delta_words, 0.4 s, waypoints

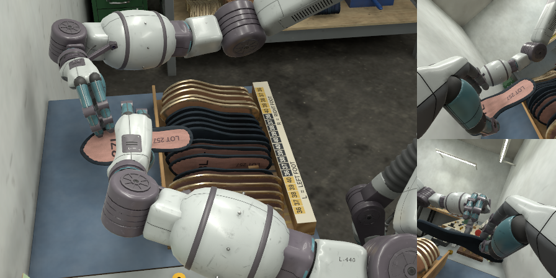R -210 796 956, 36 68 -64, 7 -71 -71, 2, tips 22 45 154, 30 68 155, 6 68 155. L -138 789 891, -14 72 68, 7 69 -72, 72, tips 21 -10 153, 30 -101 155, 6 -103 155. Base. Camera 993, 0 66 75, 100 -1 0

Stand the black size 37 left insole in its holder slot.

R right 55 down 4 away 3 tipaway 12 cw 1 tipleft 3 close 2t502518494i499490496m501494498 L right 9 down 15 near 69 tipnear 14 cw 1 tipright 4 open 6t500501500i500494500m499495500 B500500500
